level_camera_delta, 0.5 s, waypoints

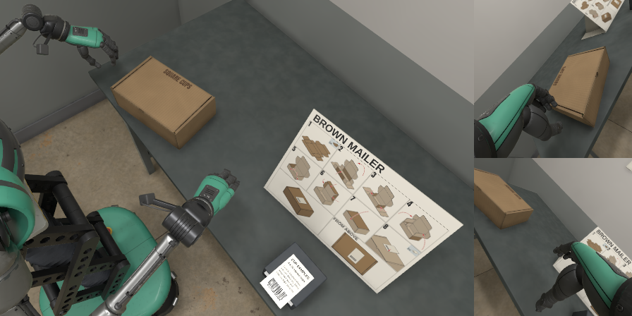R -44 808 335, 7 98 16, 42 -18 89, 96, tips 15 -13 123, 21 106 124, 4 106 125, -13 107 121, -28 103 103. L -396 809 786, 17 99 3, -97 17 -18, 32, tips 15 -23 124, 21 -70 126, 4 -71 125, -12 -71 122, -28 -73 109. Base. Camera 1794, 2 87 49, 100 -2 0

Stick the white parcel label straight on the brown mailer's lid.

R500500499500500500500t500500500i500500500m500501500r500500500l500502500 L500500499500500500501t500500500i500500499m500500500r500500500l500500500 B464413504
